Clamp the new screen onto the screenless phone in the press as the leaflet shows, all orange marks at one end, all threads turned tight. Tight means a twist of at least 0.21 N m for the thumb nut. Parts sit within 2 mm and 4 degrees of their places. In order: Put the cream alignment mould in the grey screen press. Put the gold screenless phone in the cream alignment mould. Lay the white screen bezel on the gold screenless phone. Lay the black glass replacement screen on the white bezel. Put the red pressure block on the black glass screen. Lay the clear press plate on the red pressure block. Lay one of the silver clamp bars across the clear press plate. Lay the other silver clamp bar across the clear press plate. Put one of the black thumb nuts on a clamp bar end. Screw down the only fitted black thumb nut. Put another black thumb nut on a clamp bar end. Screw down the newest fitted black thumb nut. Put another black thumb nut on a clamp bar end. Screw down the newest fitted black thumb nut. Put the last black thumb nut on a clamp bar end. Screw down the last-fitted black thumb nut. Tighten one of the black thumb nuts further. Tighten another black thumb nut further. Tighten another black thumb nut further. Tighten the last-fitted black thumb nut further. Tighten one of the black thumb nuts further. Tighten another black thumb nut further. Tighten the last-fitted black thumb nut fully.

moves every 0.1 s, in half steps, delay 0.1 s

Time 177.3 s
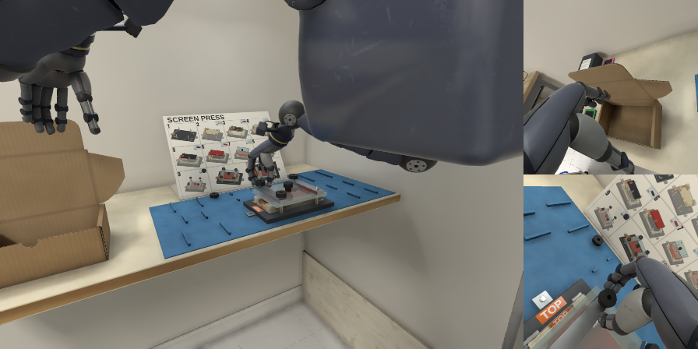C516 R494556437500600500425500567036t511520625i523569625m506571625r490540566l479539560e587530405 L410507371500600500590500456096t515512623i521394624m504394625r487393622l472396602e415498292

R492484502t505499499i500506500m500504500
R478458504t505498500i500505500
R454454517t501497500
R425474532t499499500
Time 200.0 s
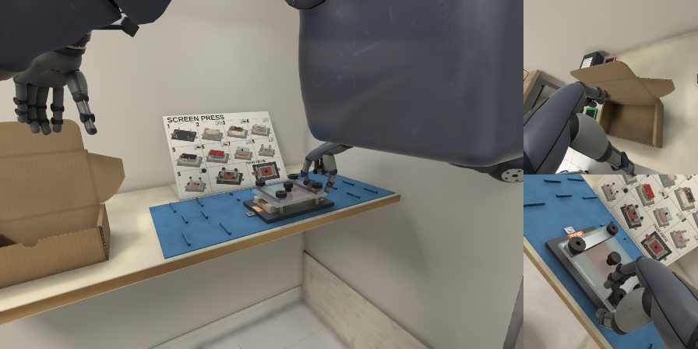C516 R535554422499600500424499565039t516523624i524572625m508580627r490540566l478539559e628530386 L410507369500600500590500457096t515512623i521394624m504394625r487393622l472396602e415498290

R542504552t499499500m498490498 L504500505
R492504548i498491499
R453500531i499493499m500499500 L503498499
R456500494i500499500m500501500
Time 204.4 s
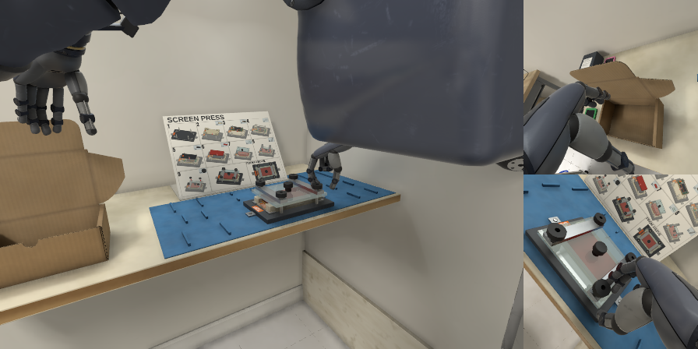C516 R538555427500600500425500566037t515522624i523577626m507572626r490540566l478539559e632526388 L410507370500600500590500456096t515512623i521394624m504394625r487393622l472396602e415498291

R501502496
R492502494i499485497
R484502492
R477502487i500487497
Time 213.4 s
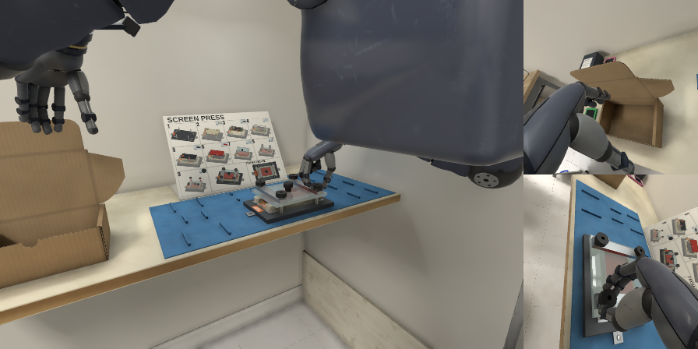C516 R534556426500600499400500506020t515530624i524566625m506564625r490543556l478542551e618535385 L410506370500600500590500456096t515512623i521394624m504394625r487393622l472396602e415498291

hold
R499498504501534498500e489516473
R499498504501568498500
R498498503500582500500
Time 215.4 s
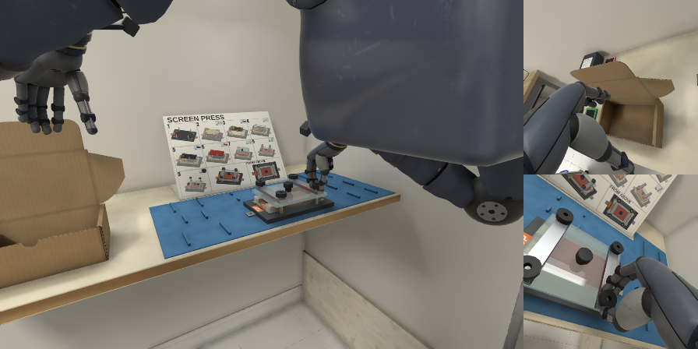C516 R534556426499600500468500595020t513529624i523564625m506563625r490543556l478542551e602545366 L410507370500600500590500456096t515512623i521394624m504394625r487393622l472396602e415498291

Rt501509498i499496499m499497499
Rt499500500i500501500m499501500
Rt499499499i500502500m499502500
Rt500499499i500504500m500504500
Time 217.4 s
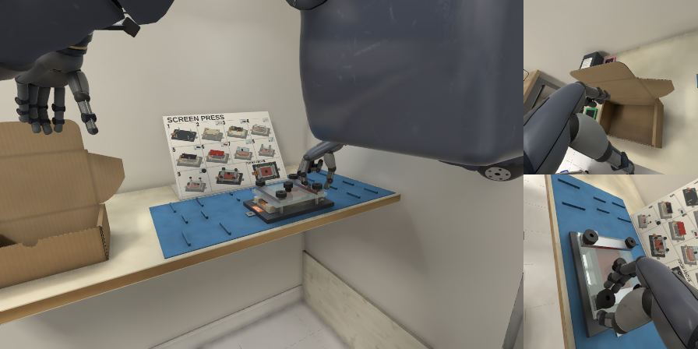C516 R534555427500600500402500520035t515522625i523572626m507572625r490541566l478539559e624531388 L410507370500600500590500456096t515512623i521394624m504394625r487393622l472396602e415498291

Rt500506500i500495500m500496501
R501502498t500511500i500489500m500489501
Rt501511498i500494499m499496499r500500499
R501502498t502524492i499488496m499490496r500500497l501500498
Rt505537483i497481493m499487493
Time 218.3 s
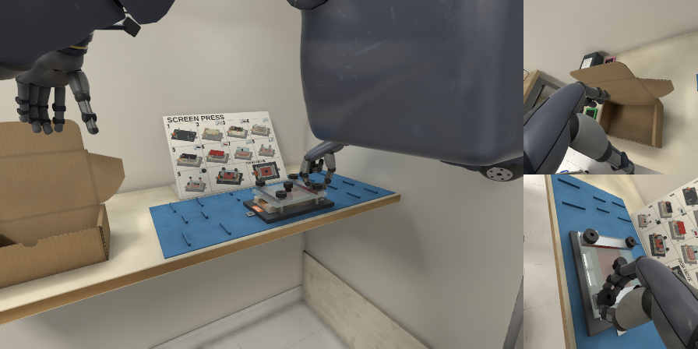C516 R534556427500600500402500521019t515531624i525567625m507563624r490541562l479540556e624531388 L410507370500600500590500456096t515512623i521394624m504394625r487393622l472396602e415498291

Rt505537482m499486494l500500498
R498500499t506536483i495479492m499487495r500501497l500501498
Rt506534484m499488495l500501498
Rt506533486i495480493r500501498l500501498
Rt506532486m499489496r500501498l500501498
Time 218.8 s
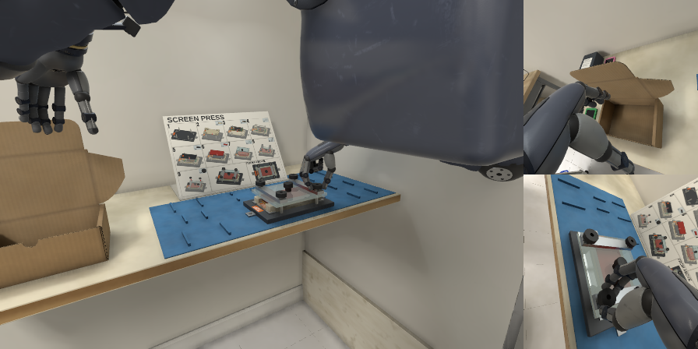C516 R534556427500600500402500520019t514530624i525566625m506563624r490542557l478541552e624531388 L410507370500600500590500456096t515512623i521394624m504394625r487393622l472396602e415498291

hold
R498500499500504500500t506531487i496481493r499501499
R498500499500534500500
R498500499500560500500m500490496e478532451
R500500500500546500500t507530487m500491496
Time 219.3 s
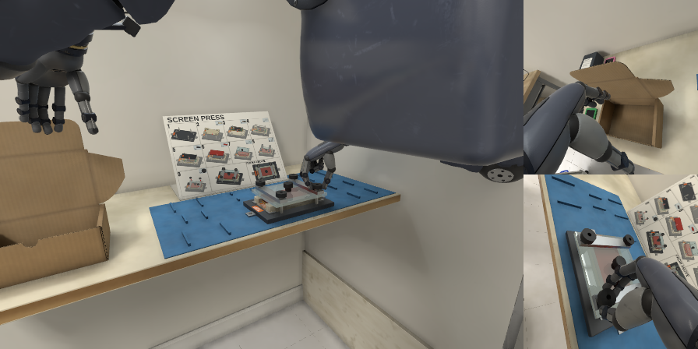C516 R534556426500600499407500536019t512531624i524566625m506563624r490542556l478542551e622535383 L410507370500600500590500456096t515512623i521394624m504394625r487393622l472396602e415498291

hold
R499500502501504498500t510530488
Rt510531487m500489496
hold
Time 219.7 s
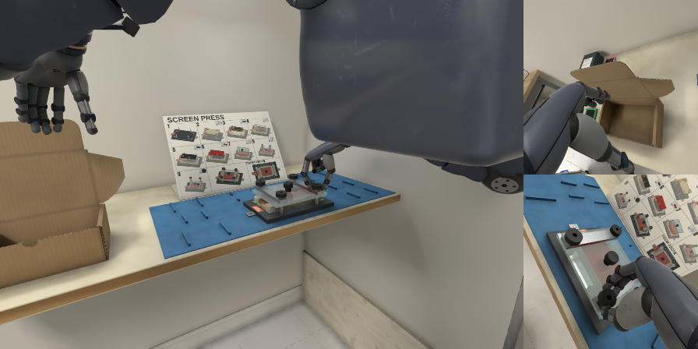C516 R534556426500600500413500549019t512531624i524566625m506563624r490542556l478542551e621536381 L410507370500600500590500457096t515512623i521394624m504394625r487393622l472396602e415498291

R499500502500506500500
R497500501500536500500
R498500499500566500500
R498500499500582500500t511532487i497481494m499490496
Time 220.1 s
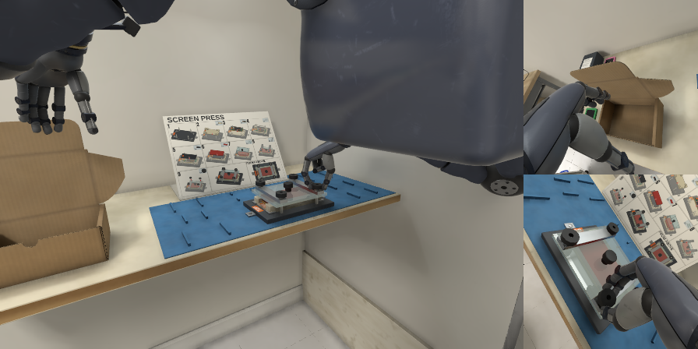C516 R534556426500600499423500564019t511531624i525565625m507564624r490542556l478542551e616540375 L410507370500600500590500456096t515512623i521394624m504394625r487393622l472396602e415498291

R499500502501580498500
R502500504501552498500t517530487i495483494m499488495
Rt520529488
Rt521528489i494486494
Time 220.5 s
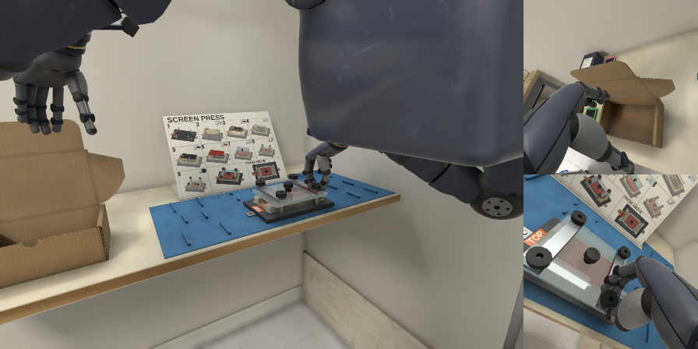C516 R533556425499600500457500590017t505532623i527562625m506566625r490542556l478542551e606544368 L410507369500600500590500457096t515512623i521394624m504394625r487393622l472396602e415498291

Rt522527489
R505500506501508498500t522526490m500488496
R506500509501528498500
R506500509499546497500e459508489
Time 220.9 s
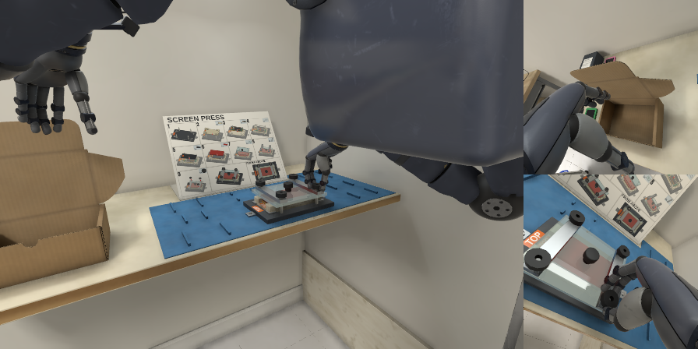C516 R533556425499600499460500591019t511530624i527563625m505566625r490542556l478542551e604545366 L410507370500600500590500457096t515512623i521394624m504394625r487393622l472396602e415498291

R508500510502536497500t518528488i494484494m501488496e474504499
R509500508t509527488m501485494
Rt499526488i496484493
Rt495526489i496483493m501487495
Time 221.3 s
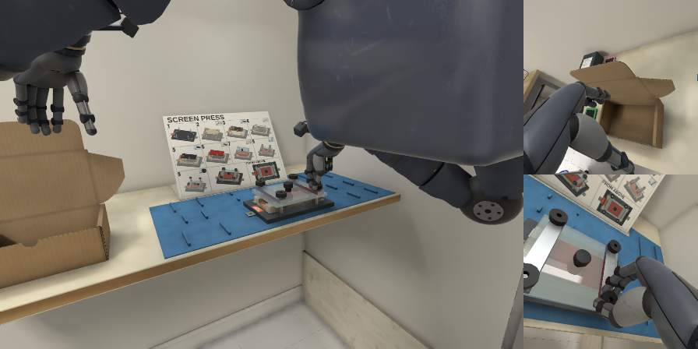C516 R533556426500600500477500597012t529535622i524562625m505563624r490542556l478542551e601545366 L410507370500600500590500456096t515512623i521394624m504394625r487393622l472396602e415498291

Rt496520492i497487495m500491496
R508498503t498507498i500495499m500497499
R508498503498502499500t500499500i501501500m500501500
Rt500498500i500502500m501502500
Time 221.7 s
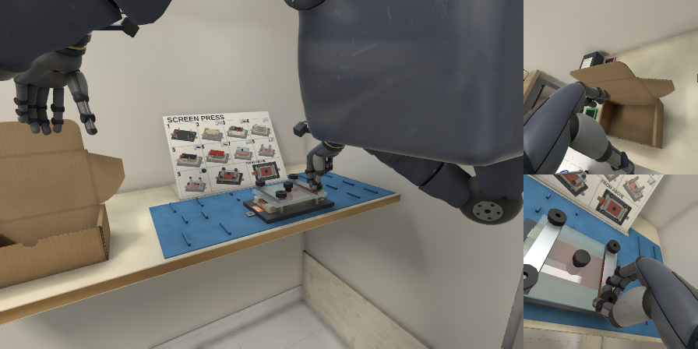C516 R533556426500600500478500597014t529534623i524562625m505563624r490542556l478542551e601545366 L410507370500600500590500456096t515512623i521394624m504394625r487393622l472396602e415498291

Rt500497500i499503500m500503500
Rt499497500i500503500m500504500
Rt492491501i500506500m500506500r500500503l501498502
Rt487489501i500506500m501505500r500499504l501498503
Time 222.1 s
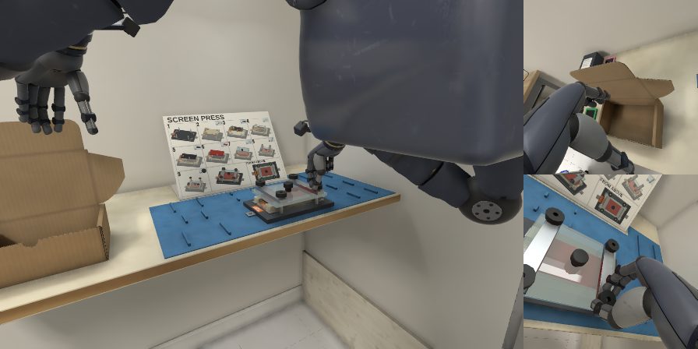C516 R534556426500600500478500598022t530530623i524567625m505567624r490542556l478542551e601545367 L410507370500600500590500456096t515512623i521394624m504394625r487393622l472396602e415498291

R502500501500496500500t485490501i499504500m501503501r500498507l501498506
R500500500500478500500t489495501l500499505
R500500500500456500500t496500500r500501503
R500500500500438500500t500502500r500500502l500500502
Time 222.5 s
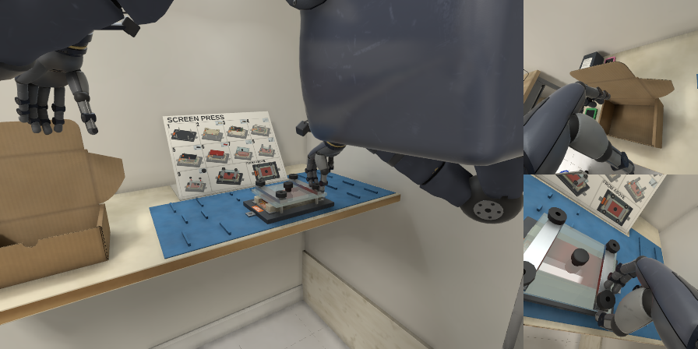C516 R534556426500600500467500594037t514519624i523572625m506571625r490541563l479539557e606544369 L410507370500600500590500456096t515512623i521394624m504394625r487393622l472396602e415498291

R500500500500426500500r500500502
R502502501499422502500l501500501
R500502500499424502500m500501500r500499501
R500500500499436502500l500500501
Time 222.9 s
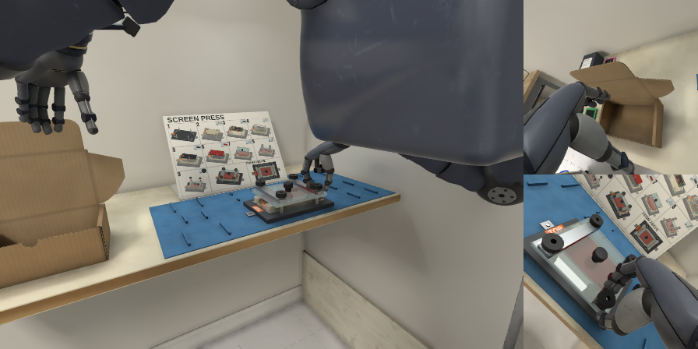C516 R534556427501600500422501563035t515521624i523572625m506571625r490541565l479539559e620536380 L410507370500600500590500456096t515512623i521394624m504394625r487393622l472396602e415498291

R500500500499450502500m501502500
R500500500499472502500
hold
hold
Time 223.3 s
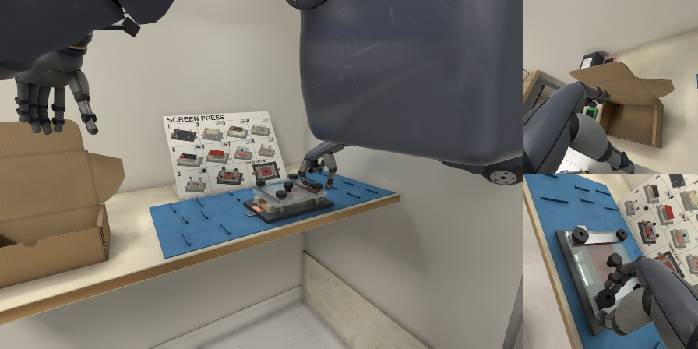C516 R534556427500600500407500537036t515521624i523572625m507572625r490540566l478539560e624532386 L410507370500600500590500456096t515512623i521394624m504394625r487393622l472396602e415498291

R498500499t500504500i500497500m500497500
R498502499500500500500t500512500i500489500m500489500
Rm500489500
Rt501508498i500497499m499497499l501500499
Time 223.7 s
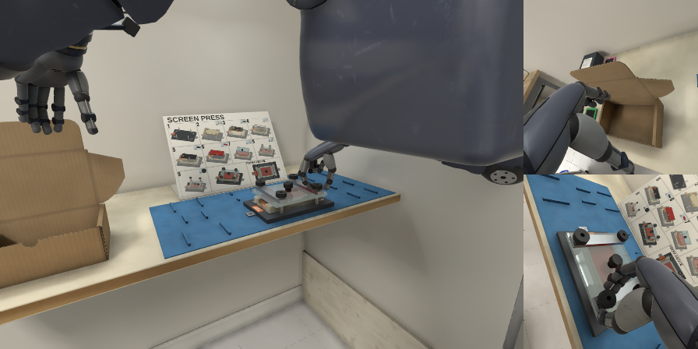C516 R534556426500600500407500537024t515527625i524566625m507566625r490540566l478539560e624532386 L410507370500600500590500456096t515512623i521394624m504394625r487393622l472396602e415498291

Rt503523492i498492497m499493496r500500497l501500497
Rt505537483i498485493m499486492
Rt505537482i498482493m499484492r500500497l501500497
Rt504538482i497480493m499482493r500500497l501500497
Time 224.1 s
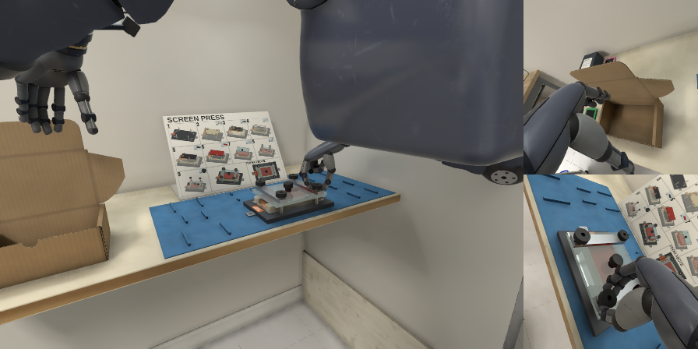C516 R534556426500600500407500537020t515530624i524566625m506565624r490540563l479539557e624533385 L410507370500600500590500456096t515512623i521394624m504394625r487393622l472396602e415498291

R497498501
Rr500500497l500500498
Ri497479493r500501497l500500498
hold
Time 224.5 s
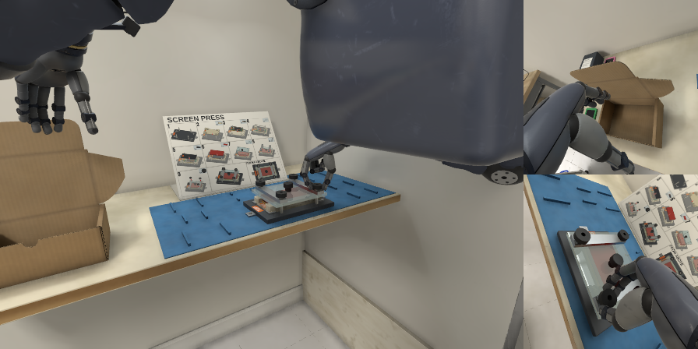C516 R534556426500600500407500537019t515530624i523565625m505563624r490540560l479539554e624533385 L410507370500600500590500456096t515512623i521394624m504394625r487393622l472396602e415498291

R499500502500506500500t504537483i497480493m501485493r500501498l500501498
R499500502500534500500
R499500502500560500500t504535484i497482493m501486493r500501498l500501499
R499500502500546500500t505534485m500486494l500501499
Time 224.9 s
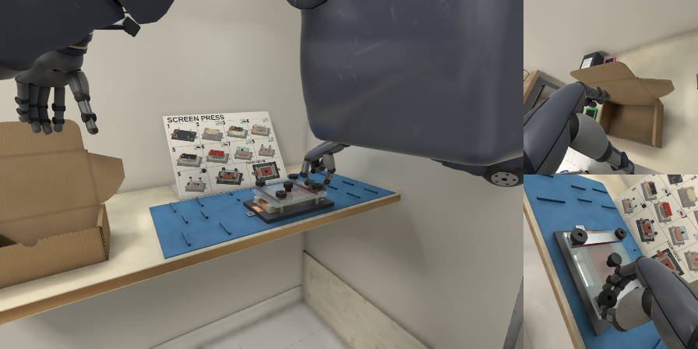C516 R534556426500600499415500552020t512530624i524565625m506564624r490541557l479540552e621536380 L410507370500600500590500456096t515512623i521394624m504394625r487393622l472396602e415498291

R501500503501518498500t508533486i498483494r500501499l500501499
Rr499502499l500501499
R502498504500502500500t511533486
hold
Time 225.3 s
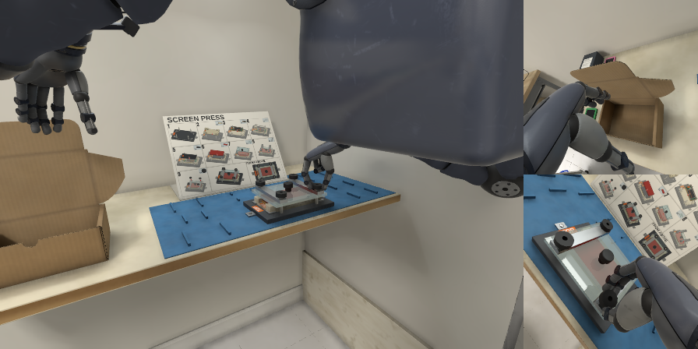C516 R534556426500600500423500563019t510530623i525564625m506565624r490542556l478541551e619537379 L410507370500600500590500457096t515512623i521394624m504394625r487393622l472396602e415498291

R501500503500506500500t511531487i496484494m499486494
R501500503500532500500
R501500503500556500500
R501498503501544498500t511531487m500487495
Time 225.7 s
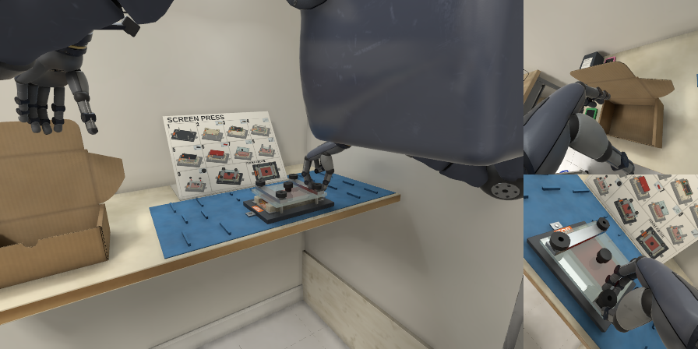C516 R534556426499600499434500575019t510530623i525564625m506564624r490543556l478542551e614541374 L410507370500600500590500456096t515512623i521394624m504394625r487393622l472396602e415498291

Rt514531487
Rm500486494
Rt517530487
Rt513523492i496489496m500489496
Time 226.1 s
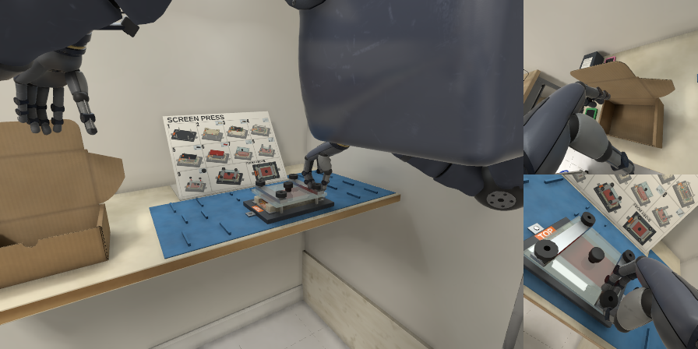C516 R533556426500600499443500582018t508531623i526563625m506565624r490543556l478542551e612541373 L410507370500600500590500456096t515512623i521394624m504394625r487393622l472396602e415498291

Rt504508498i498496499m500496499
Rt500499500i500501500m500501500
Rt500498500i500502500m500502500
Rt500497500i500504500m500503500
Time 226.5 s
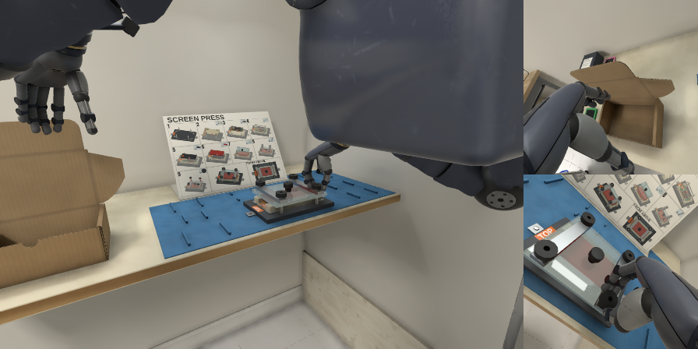C516 R533556426500600500444500583022t507528623i527564625m506566625r490543556l478542551e612541373 L410507370500600500590500456096t515512623i521394624m504394625r487393622l472396602e415498291

R503498502t500497500i500504500m500504500
R502498501500502500500t504493500i499506500m500505500r500498504l500499504
Rt506495501i498504501r500499504l500499503
Rm500502501r500498507l501498505
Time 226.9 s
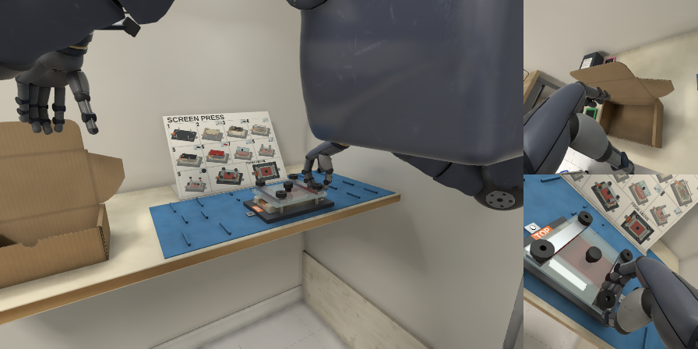C516 R534556426500600500445500583032t510523623i526570625m506571625r490542558l478541553e612541373 L410507370500600500590500456096t515512623i521394624m504394625r487393622l472396602e415498291

Rt503500501l501500503
Rt502500500r500500503l500500503
Ri499500500r500500502l500500503
Rr500500502l500500502
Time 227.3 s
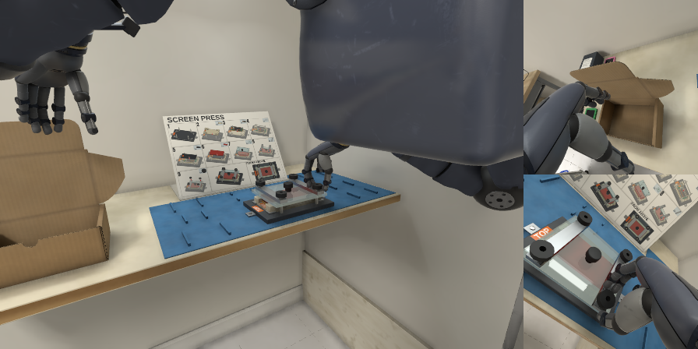C516 R534556426500600500445500583035t514522624i524571626m506572626r490541564l478540557e612541373 L410507370500600500590500456096t515512623i521394624m504394625r487393622l472396602e415498291

R498498499500498500500
R492482502500486500500r500500502l501500501
R482466505500470500500
R466474511500446500500
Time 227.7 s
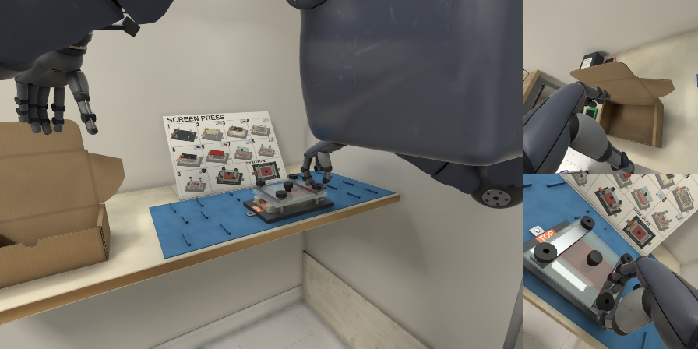C516 R532552427500600500436500577035t514521624i524572626m506572626r490540566l479540559e612540378 L410507370500600500590500456096t515512623i521394624m504394625r487393622l472396602e415498291

R449492514500424500500l500499501
R443500517500414500500e489468580
R443500517499412502500e473468579
R443498517499410502500e459466578
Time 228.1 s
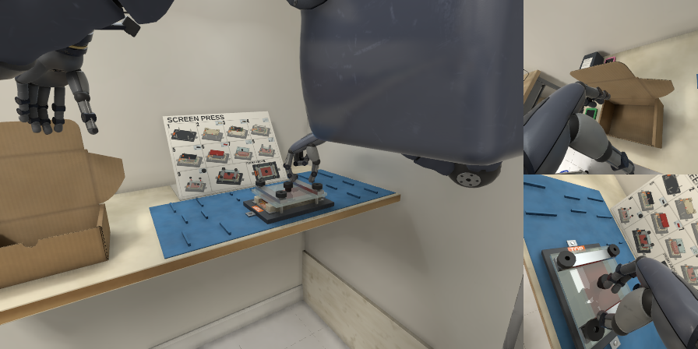C516 R520551430501600500403501525035t514521624i524572626m506572626r490540566l478539560e609534395 L410507370500600500590500456096t515512623i521394624m504394625r487393622l472396602e415498291

R443500517499410502500e444464576
R443500517499412502500e427462569
R443500517499412502500e414460563
R443498517499412502500e401454556
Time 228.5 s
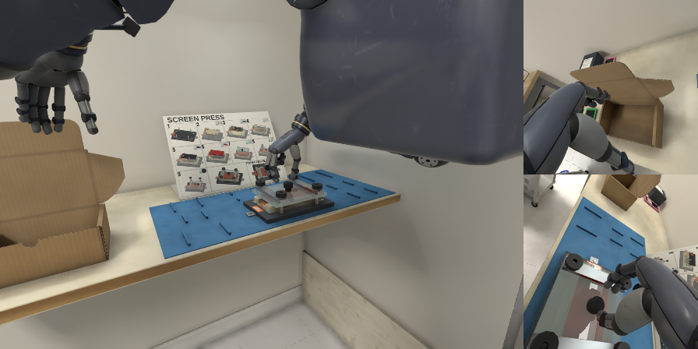C516 R507551433500600500409500459035t514521624i524572626m506572626r490540566l478539560e593525410 L410507370500600500590500456096t515512623i521394624m504394625r487393622l472396602e415498291

R442498514500412500500
R442500514500412500500
R447506515500418500500e390422537
R466520511500446500500e430438525
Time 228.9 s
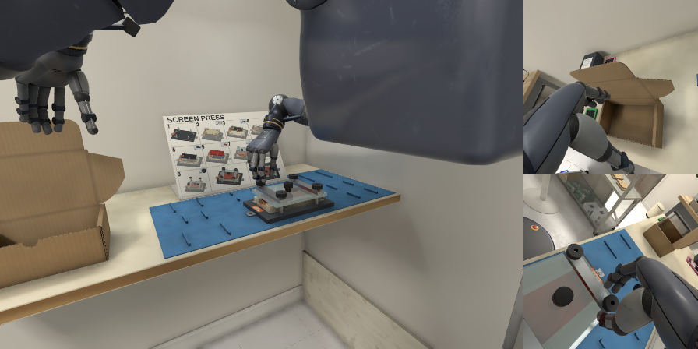C516 R495551436501600499453500412035t514521624i524572626m506572626r490540566l478539560e569511420 L410507370500600500590500457096t515512623i521394624m504394625r487393622l472396602e415498291

R487532505502476501500e471468511
R499524502e494490505
R503508502e499500502
hold
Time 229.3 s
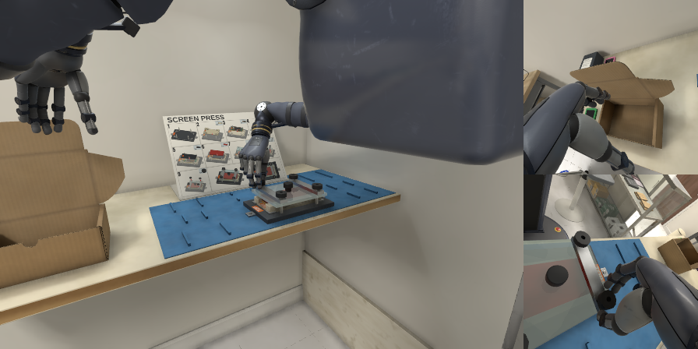C516 R493556437500600500463500407036t514521624i524572626m506572626r490540566l478539560e565507422 L410507370500600500590500456096t515512623i521394624m504394625r487393622l472396602e415498291

R500500500500500500500
Rt501504501i500498500m500495500
R499500502t501511501m500488500
Rt500504500i500497500m500497500
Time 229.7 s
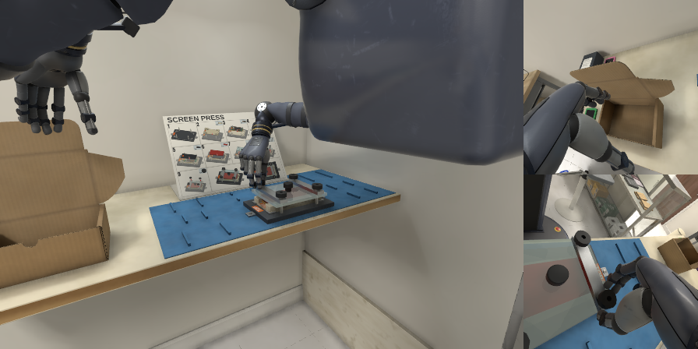C516 R493556437500600500463500407029t515525625i524571626m506567626r490540566l478539560e564507421 L410507370500600500590500456096t515512623i521394624m504394625r487393622l472396602e415498291

Rt501508497i500493498m500498498r500500498l501500498
Rt502518492i499487496m500494495r500500497l501500497
Rt503527489i498482495m499489494
Rt503530488i498481494m499489495r500500497l501500497
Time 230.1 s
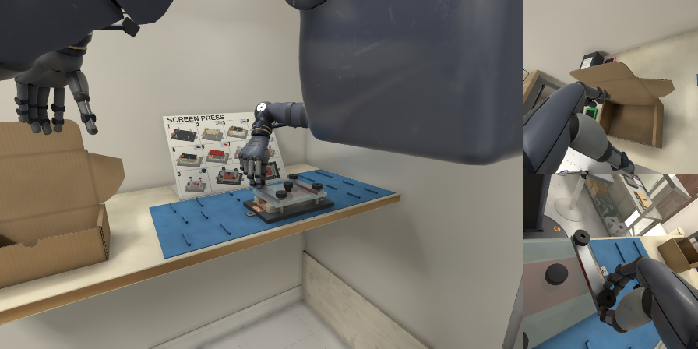C516 R492556438500600500463500407022t516529623i523570625m506563623r490540564l479539557e564507421 L410507370500600500590500456096t515512623i521394624m504394625r487393622l472396602e415498291

Rt503532486i498479493m499490496r500500497
Rt503533485i498478493m500490496l501501497
Rt503536483i498475492m500487495r500500497
Rm500486495l500500498
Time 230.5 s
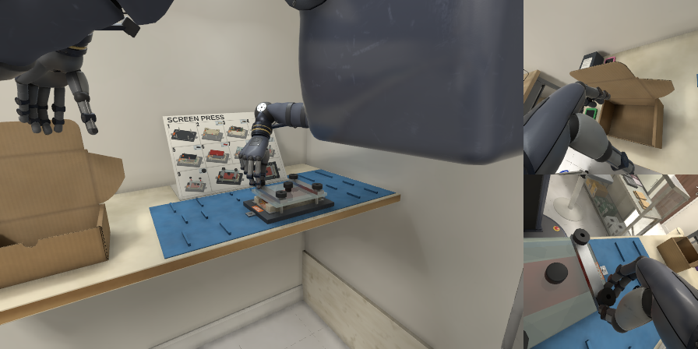C516 R492556438500600500462500407020t516530623i522569626m506562623r490540561l479540554e564507421 L410507370500600500590500456096t515512623i521394624m504394625r487393622l472396602e415498291

Rr500501497l500500498
hold
R504498498500504500500
R504498498500532500500r500501498l500501499
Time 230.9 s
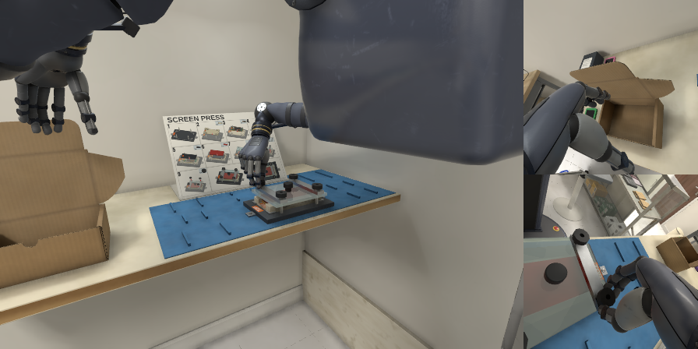C516 R492556438499600500461499408019t516530623i523568626m506561623r490541558l479540552e565507421 L410507370500600500590500456096t515512623i521394624m504394625r487393622l472396602e415498291

R504498498501564498500
R504498498501580498500
R503498499500582500500t507534485i497482493m500487494r500501499l500501499
R502498501500582500500t510533486i497484494
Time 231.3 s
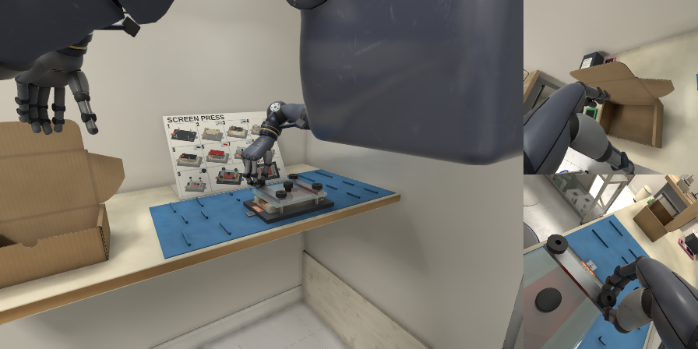C516 R493556437500600500419500441017t508531623i524564625m506563624r490542557l478541551e579516419 L410507370500600500590500456096t515512623i521394624m504394625r487393622l472396602e415498291

R502498501500578500500t512531487i497485495r499501499
R502498501501550503500t513530488
Rt514529488i498486495m498486494
Rm498487494
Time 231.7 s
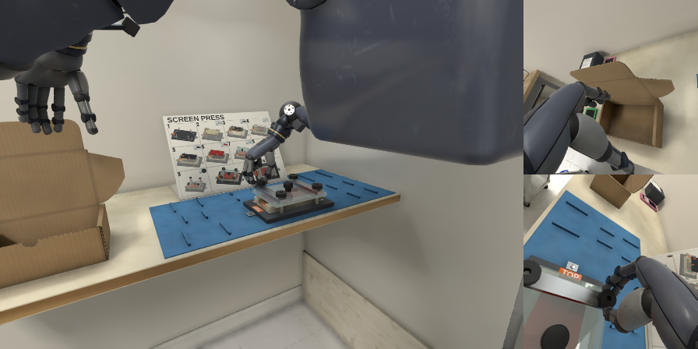C516 R493556438499600500403499475018t509531623i524564625m507563624r490543556l478542551e587521415 L410507370500600500590500456096t515512623i521394624m504394625r487393622l472396602e415498291

Rt513528489i497486495m499487495
Rt513528489m500488495
Rt513529488
R499496497i497485495
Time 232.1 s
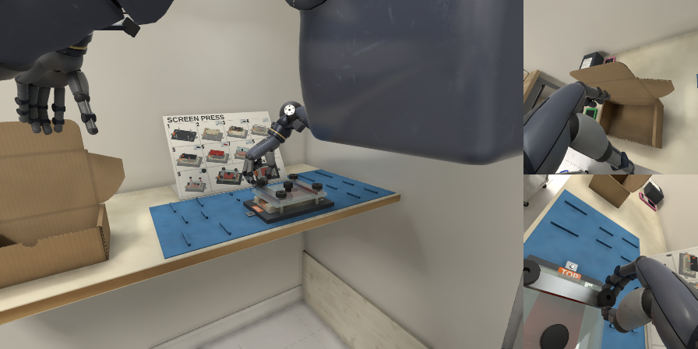C516 R493556438499600500403499475018t511531623i524565625m506563624r489543556l478542551e587520415 L410507370500600500590500456096t515512623i521394624m504394625r487393622l472396602e415498291

R501496496i497484494
hold
Rt513530487m499487494
hold
hold
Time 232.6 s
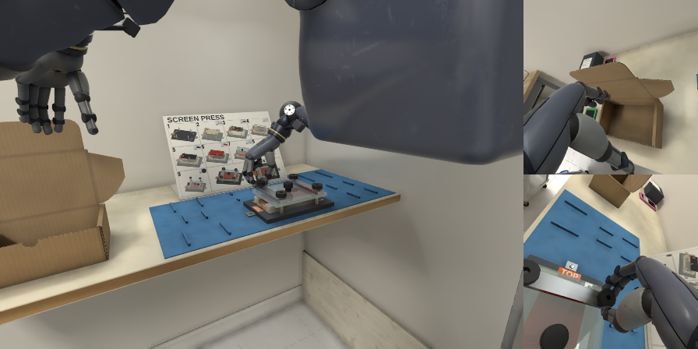C516 R493556438499600500403499475018t512531623i525565625m506563624r489543556l478542551e587520415 L410507370500600500590500456096t515512623i521394624m504394625r487393622l472396602e415498291

R502496494499536497500t514531487i497483494
R501496491499570497500
R501496491500582500500
R501496491501578503500
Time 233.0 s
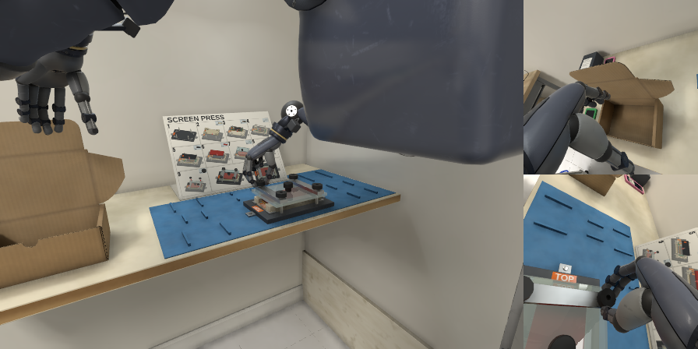C516 R493556438501600500400501507018t512531623i525565625m506563624r489543556l478542551e590525411 L410507370500600500590500456096t515512623i521394624m504394625r487393622l472396602e415498291

R501496491501550503500t515531487i496483494
R498496492500520500500
Rt516529487
hold
